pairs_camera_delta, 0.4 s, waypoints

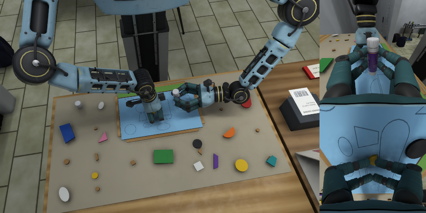R -11 26 911, 21 47 86, -16 -85 50, 7, tips 19 -12 109, 19 11 108, -19 6 108, -19 -7 108. L 67 -32 842, -98 9 17, 1 -86 51, 16, tips 18 16 130, 19 -16 130, -19 -16 130, -19 16 131. Base. Camera 805, -2 -50 -86

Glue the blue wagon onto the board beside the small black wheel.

R: position x=+0 y=+1 z=+2 grip=-3 thumb thumb_x=+0 thumb_y=+1 thumb_z=-1 index index_x=+0 index_y=-1 index_z=+0 middle middle_x=+0 middle_y=-1 middle_z=+0 ring ring_x=+0 ring_y=+1 ring_z=-1 | L: position x=+2 y=-9 z=+7 grip=-15 thumb thumb_x=+0 thumb_y=-22 thumb_z=-9 index index_x=+0 index_y=+36 index_z=-23 middle middle_x=+0 middle_y=+37 middle_z=-24 ring ring_x=+0 ring_y=-36 ring_z=-23 | base forward=+0 left=+0 turn_left=+0.0
